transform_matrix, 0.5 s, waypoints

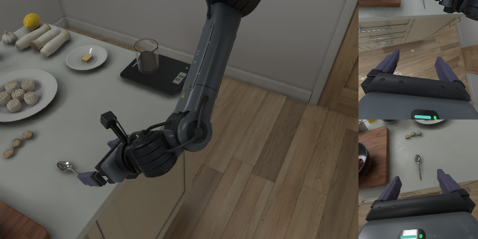R 468 -317 1030, 63 -43 -65, -57 -82 -1, 94. L 371 14 1124, 13 -60 -79, -83 -50 24, 94. Base. Camera 308 141 1650, -4 -68 -73, -100 8 -2
right matrix: 0.529 -0.568 0.630 0.468 -0.371 -0.823 -0.431 -0.317 0.763 -0.006 -0.646 1.030; gripper: 0.094
left matrix: 0.539 -0.832 0.132 0.371 -0.623 -0.499 -0.603 0.014 0.567 0.242 -0.787 1.124; gripper: 0.094
base: 0.000 0.000 0.000

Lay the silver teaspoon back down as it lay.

done
